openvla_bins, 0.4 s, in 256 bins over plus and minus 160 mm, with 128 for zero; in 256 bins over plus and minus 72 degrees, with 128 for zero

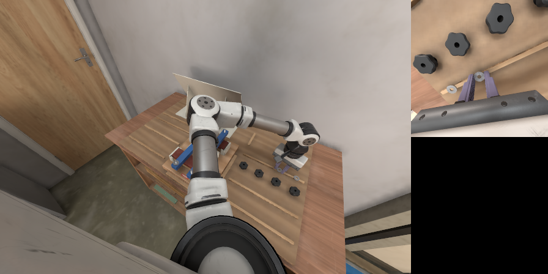R 345 146 633, 0 70 72, -66 -54 52, 22. Base. Camera 590, 0 -69 -72

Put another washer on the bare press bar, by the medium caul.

127 117 118 129 128 129 41 128 128 128
